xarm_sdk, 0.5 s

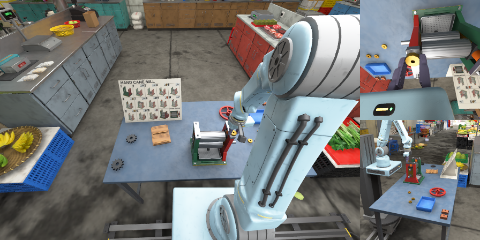R 394 -60 250, 0 0 -100, -17 99 0, 27. Base. Head 0 49. Camera 18 184 779, 65 0 -76, 0 -100 0
arm.set_servo_cartesian([393.8, -59.9, 250.2, -179.9, -0.2, -170.3])
arm.set_gripper_position(320)
base.move(0.0, 0.0, 0.0)
head.move(-0.1, 49.3)

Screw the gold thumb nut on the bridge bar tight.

arm.set_servo_cartesian([407.2, -65.6, 250.1, -180.0, -0.2, -236.2])
arm.set_gripper_position(215)
base.move(-0.1, 0.0, 0.0)
